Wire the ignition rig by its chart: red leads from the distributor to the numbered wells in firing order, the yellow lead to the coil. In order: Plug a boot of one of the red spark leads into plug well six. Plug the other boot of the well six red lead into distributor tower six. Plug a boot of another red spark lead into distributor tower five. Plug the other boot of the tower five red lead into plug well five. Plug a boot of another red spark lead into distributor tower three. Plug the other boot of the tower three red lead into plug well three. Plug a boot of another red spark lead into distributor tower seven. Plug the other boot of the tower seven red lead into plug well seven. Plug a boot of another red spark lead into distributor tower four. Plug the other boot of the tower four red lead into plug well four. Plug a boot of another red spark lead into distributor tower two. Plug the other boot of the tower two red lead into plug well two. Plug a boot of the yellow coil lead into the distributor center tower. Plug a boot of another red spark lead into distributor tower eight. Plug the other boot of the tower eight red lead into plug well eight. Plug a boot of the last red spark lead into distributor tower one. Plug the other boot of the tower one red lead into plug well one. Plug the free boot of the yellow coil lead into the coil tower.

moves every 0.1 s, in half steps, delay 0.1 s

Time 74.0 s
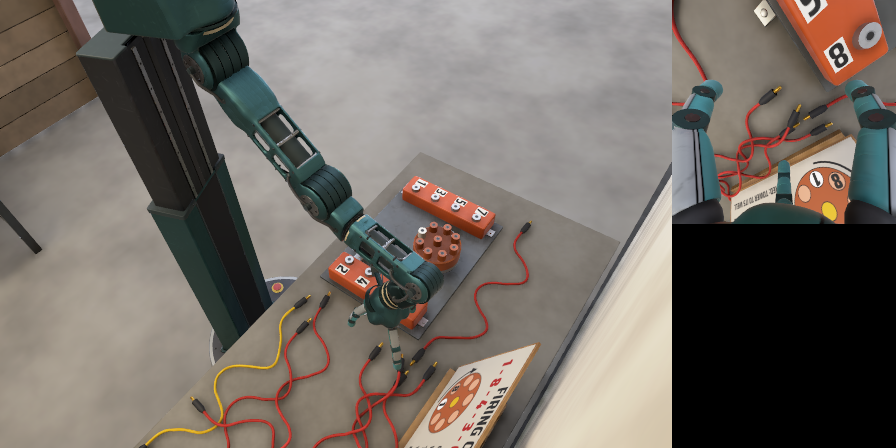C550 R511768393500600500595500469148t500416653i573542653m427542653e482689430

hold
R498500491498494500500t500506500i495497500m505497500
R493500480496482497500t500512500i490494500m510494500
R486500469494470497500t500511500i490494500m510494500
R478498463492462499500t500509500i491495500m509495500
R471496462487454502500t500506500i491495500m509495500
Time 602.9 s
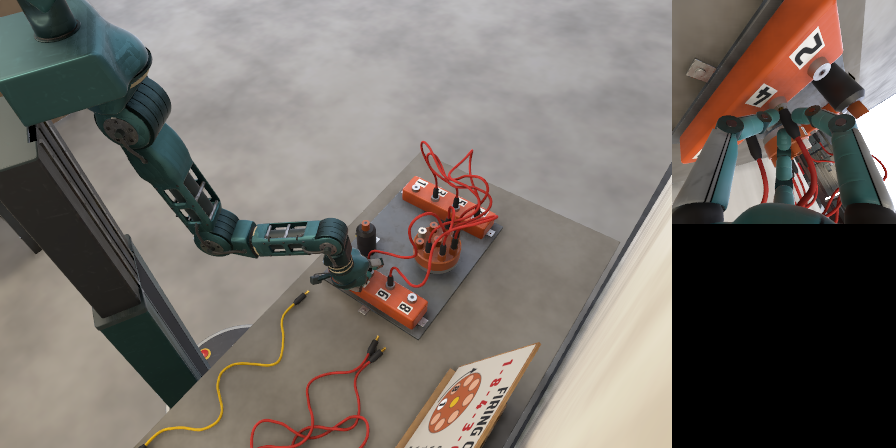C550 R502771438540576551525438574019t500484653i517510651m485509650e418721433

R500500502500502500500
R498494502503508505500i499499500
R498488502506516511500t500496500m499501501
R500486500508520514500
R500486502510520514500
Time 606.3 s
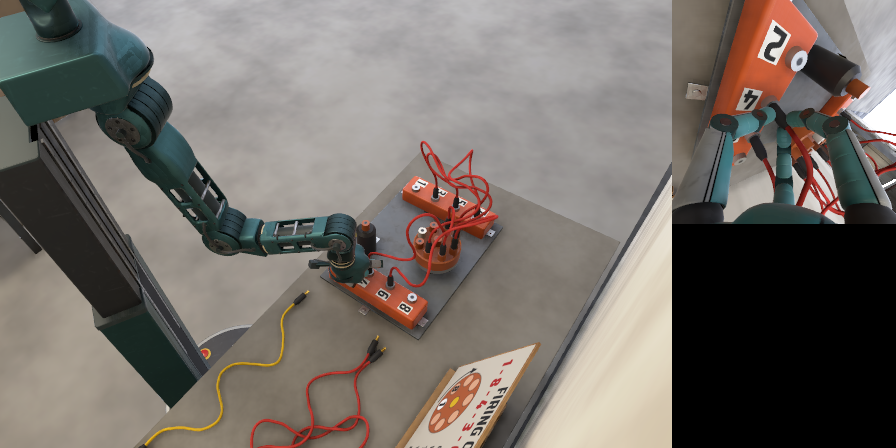C550 R502768439539578549549437560014t500479653i511506650m489506650e423720433

hold
hold
Rt500498500i511507503m489506503
Ri513508503m487507503
Ri514508503m486508503
Ri506504501m494503501
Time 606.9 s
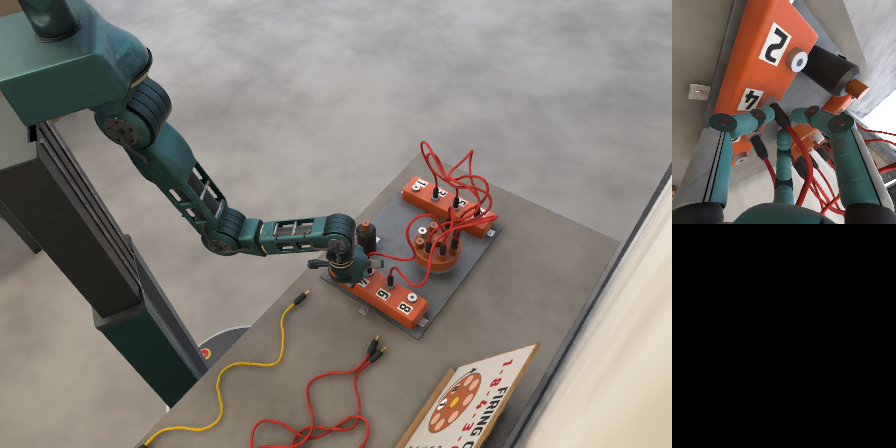C550 R501768439539578548549437560028t500478653i519511652m481511652e423720433

Ri499500500m501500500
hold
hold
hold
R490478488
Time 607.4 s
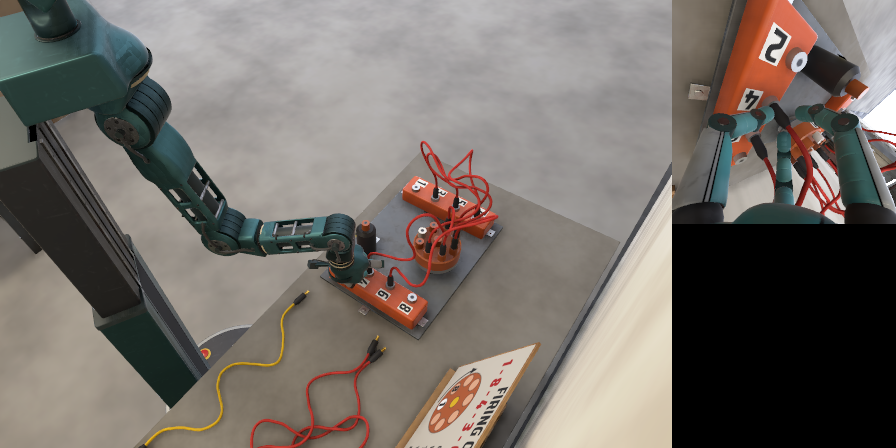C550 R501768439539578549549437560031t500477653i521512653m479512653e423720433

R477458471500500498500
R462444452501500492500
R454444442503502486500
R459466446508518489500
R472492456517536495500
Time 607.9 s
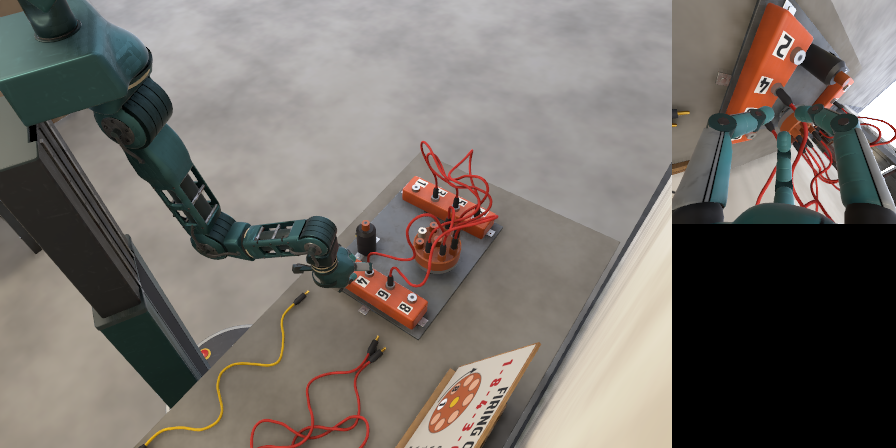C550 R493756429546575549546433559030t500477653i521512653m479512653e417721431

R486508469526548501500
R494512477530554504500
R496512479531558506500
R496512479531558508500
R496512477531556508500
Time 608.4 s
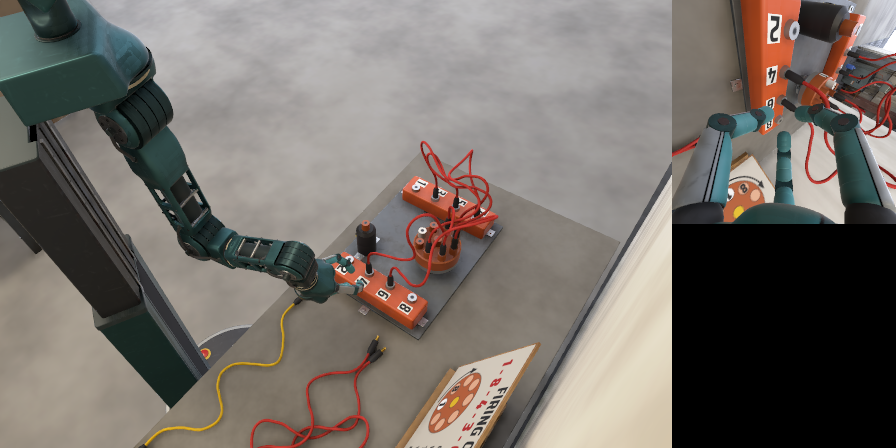C550 R491758421565565540565426514030t500477653i521512653m479512653e409722432

R496512477533556508500
R496512477533556508500
R498510477533554510500
R500510478535554511500
R500508476537554511500
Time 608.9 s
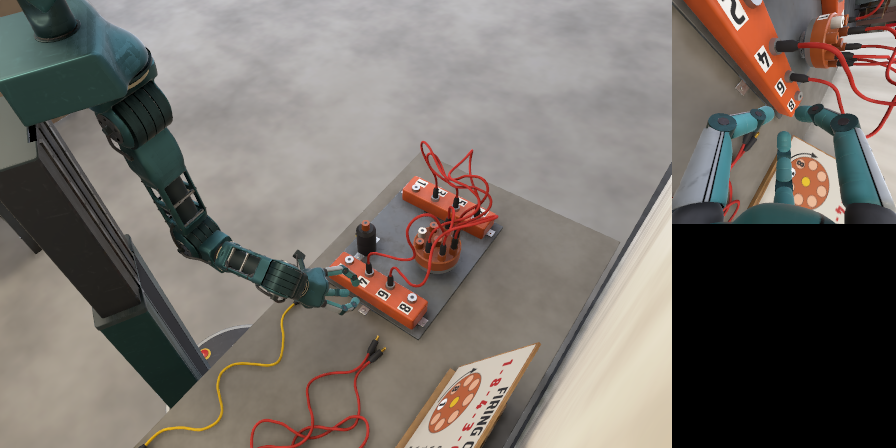C550 R490761414576561522564435459030t500477653i521512653m479512653e406722433

R499508475538552513500
R498508477538550513500
R500508478540550514500
R500508478540548514500
R500506476542546516500
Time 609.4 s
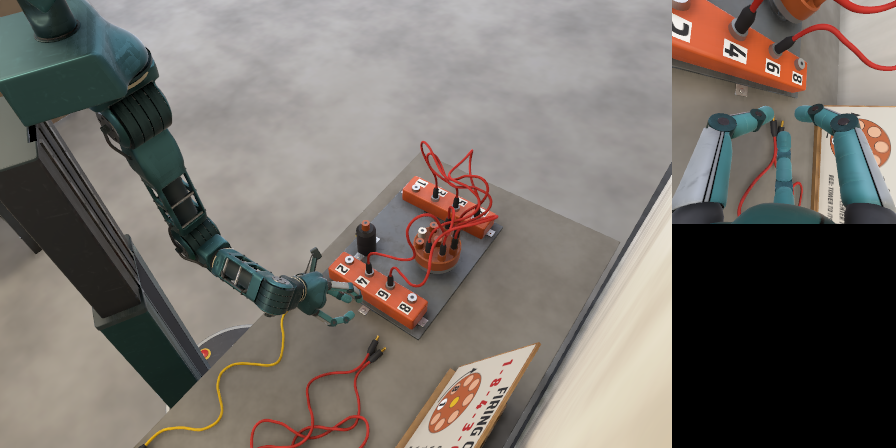C550 R490763408575566508540465415030t500477653i521512653m479512653e405722433

R500506476544546516500
R500506476544544516500
R500506476544542516500
R499508475545542519500
R499508473547542519500
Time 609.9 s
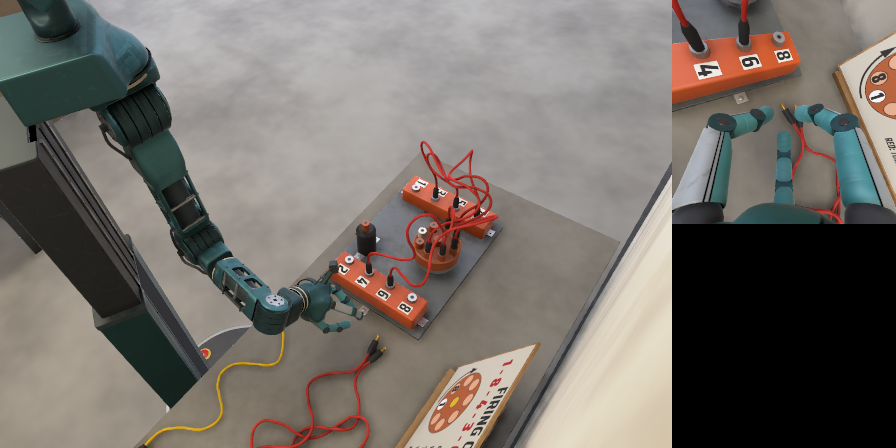C550 R490765401567574507504507400030t500477653i521512653m479512653e408722429

R499508473547542519500
R499508473547540519500
R501506474547540519500
R501506474547540519500
R499508473548538517500
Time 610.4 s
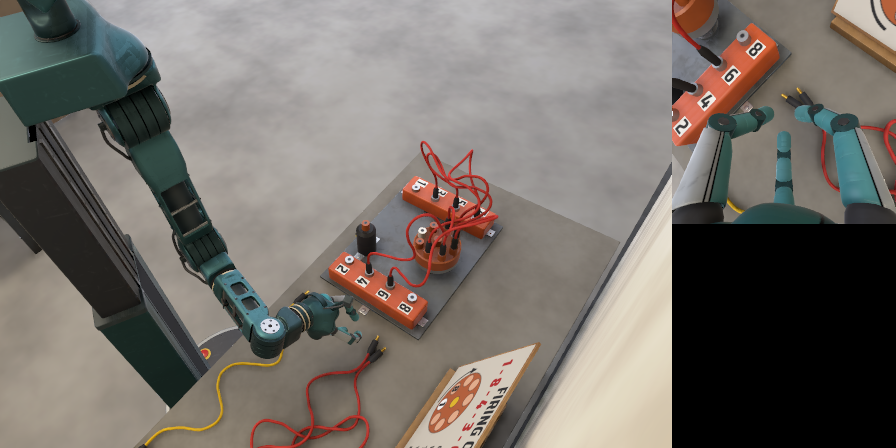C550 R490767394558580518464545418030t500477653i521512653m479512653e411721423

R500510476548538517500
R502510480546536517500
R503512486540530514500
R506524491525520509500
R509536494511510504500
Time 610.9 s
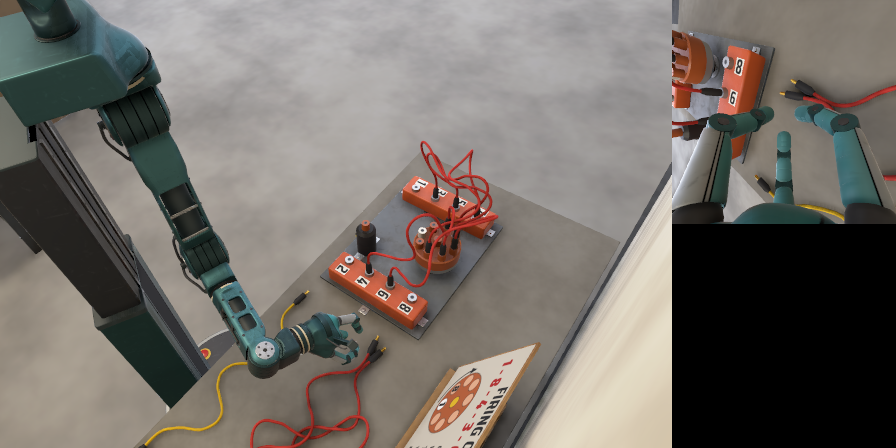C550 R490770390554577533436563456030t500477653i521512653m479512653e413719417

R509530498
R506518501
R502508500
hold
hold
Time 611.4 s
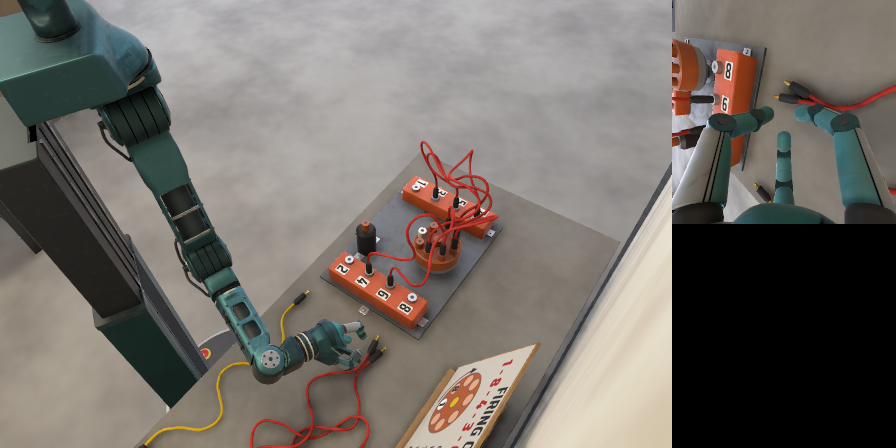C550 R492776389554577534435564459030t500477653i521512653m479512653e416718414

hold
hold
R516512511t500502499i498499499m502499499
R533526520t500507497i493496497m507496497
R540530524t500502499i498499499m502499499
R536528523500500498500t500505498i493496497m506496497
